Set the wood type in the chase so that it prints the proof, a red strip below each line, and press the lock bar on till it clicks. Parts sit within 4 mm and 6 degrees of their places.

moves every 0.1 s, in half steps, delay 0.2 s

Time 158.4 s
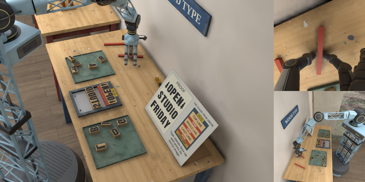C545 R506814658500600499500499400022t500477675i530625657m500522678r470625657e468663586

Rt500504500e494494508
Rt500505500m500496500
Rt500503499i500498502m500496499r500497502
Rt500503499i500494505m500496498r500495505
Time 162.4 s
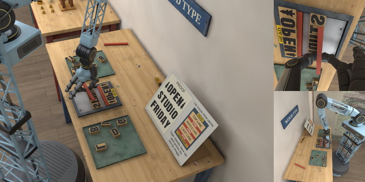C545 R442799549495600506412498453014t500480676i530611668m500517678r470611667e467623577

R490522483
R496520495
R499514502
R500510500
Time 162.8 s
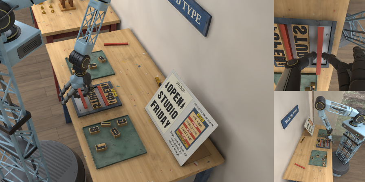C545 R437804542495600506409498459014t500480676i530611668m500517678r470611667e470630576

R500508500
hold
R500502500
R500500500
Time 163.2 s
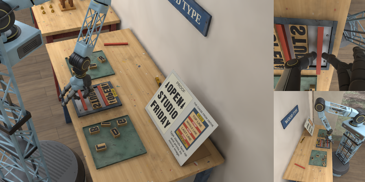C545 R437805542495600506409498459014t500480676i530611668m500517678r470611667e470632576

R500500500
hold
R500500500501500498500
hold
hold
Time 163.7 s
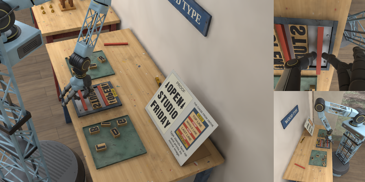C545 R437805542495600506409498459014t500480676i530611668m500517678r470611667e470632576

R499504502
R499508502501500498500
R499510502
R498510499
